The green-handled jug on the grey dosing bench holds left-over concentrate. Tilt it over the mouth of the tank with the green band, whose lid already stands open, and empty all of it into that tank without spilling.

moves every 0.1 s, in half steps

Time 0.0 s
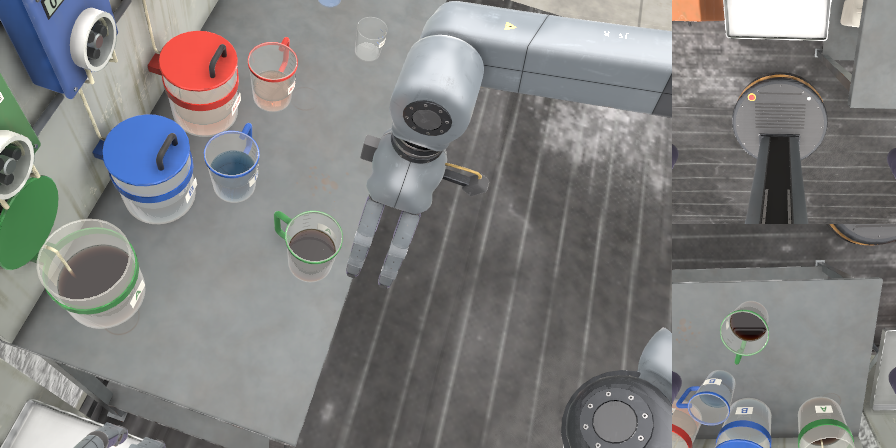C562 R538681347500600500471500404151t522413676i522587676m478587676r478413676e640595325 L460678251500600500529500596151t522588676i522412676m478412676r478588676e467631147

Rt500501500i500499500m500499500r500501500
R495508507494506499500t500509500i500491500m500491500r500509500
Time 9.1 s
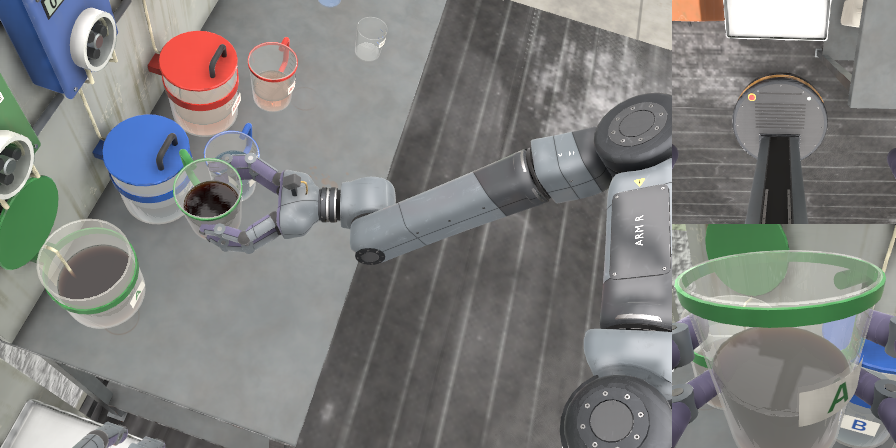C562 R471730376401515505503489599094t522443676i522556676m478553676r478446676e611643356 L460679251500600500529500596151t522588676i522412676m478412676r478588676e467631147

R407474505522518497500
R405476506524516497500
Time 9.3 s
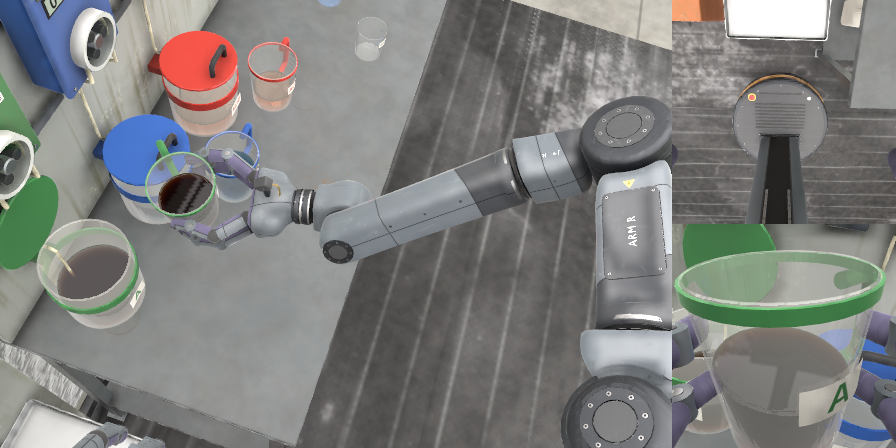C562 R460728377402515513510481598094t522443676i522556676m478553676r478446676e606647356 L460679251500600500529500596151t522588676i522412676m478412676r478588676e467631147

R404482510524514499500
R404488512524512499500e427540505
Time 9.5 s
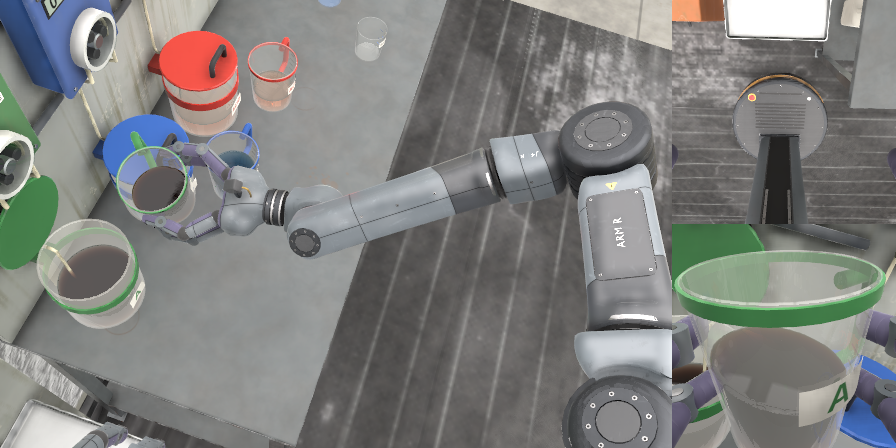C562 R449726378403514519515473595094t522443676i522556676m478553676r478446676e600651357 L460679251500600500529500596151t522588676i522412676m478412676r478588676e467631147

R412494517522510497500
R418496519518506498500
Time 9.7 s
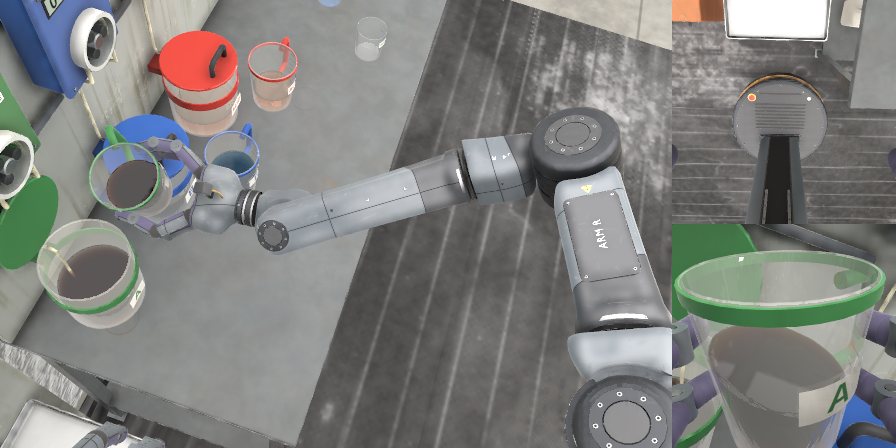C562 R439725380404513524518465592094t522443676i522556676m478553676r478446676e592655357 L460679251500600500529500596151t522588676i522412676m478412676r478588676e467631147

R438504517514504497500
R458502515510504498500
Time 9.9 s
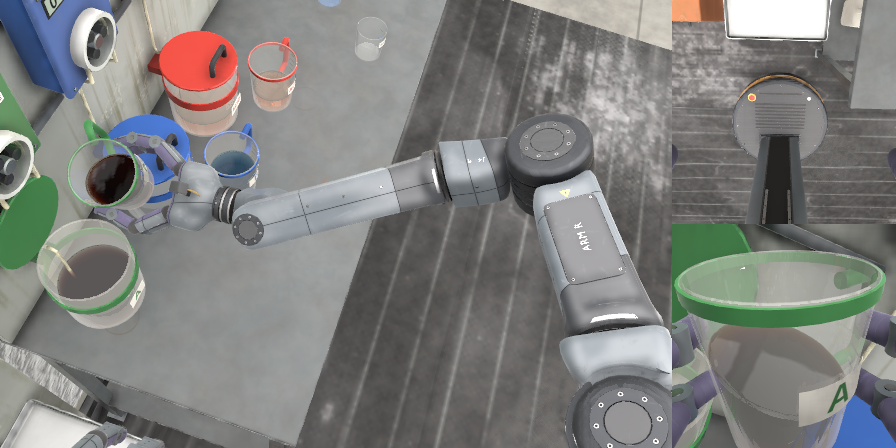C562 R432726382404513526519460590094t522443676i522556676m478553676r478446676e586658357 L460679251500600500529500596151t522588676i522412676m478412676r478588676e467631147

R482500510506502499500
hold
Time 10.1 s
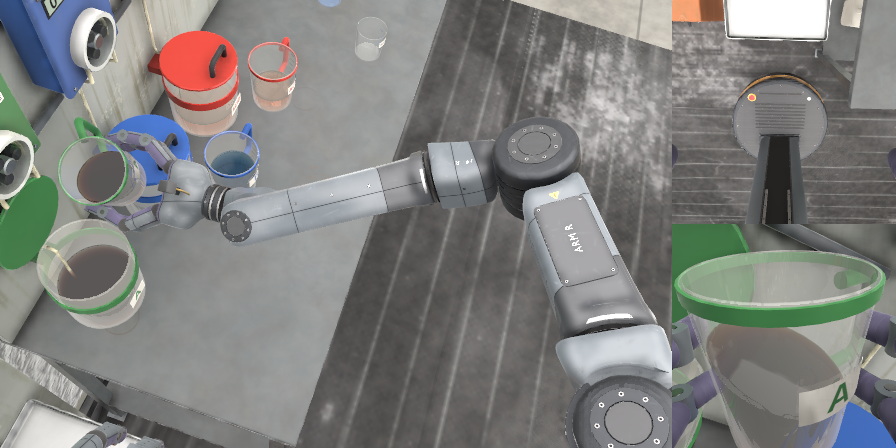C562 R429726383404513527519458589094t522443676i522556676m478553676r478446676e583660356 L460679251500600500529500596151t522588676i522412676m478412676r478588676e467631147

hold
R502496500
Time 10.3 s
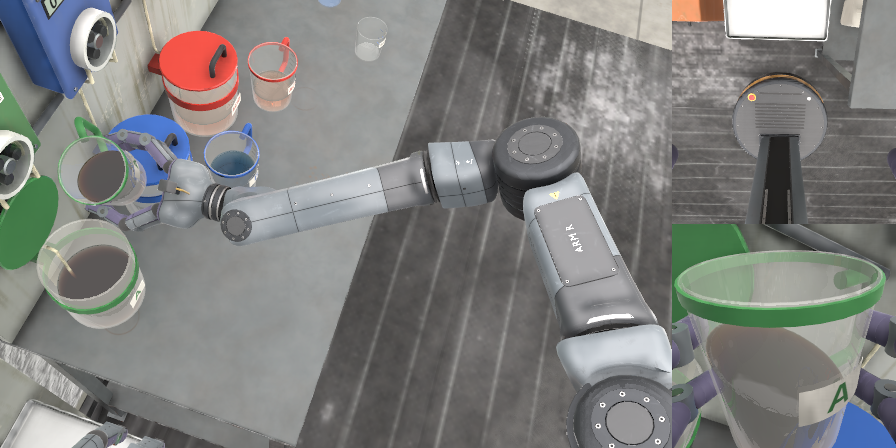C562 R429726383404513527519458589094t522443676i522556676m478553676r478446676e583660356 L460679251500600500529500596151t522588676i522412676m478412676r478588676e467631147

hold
hold
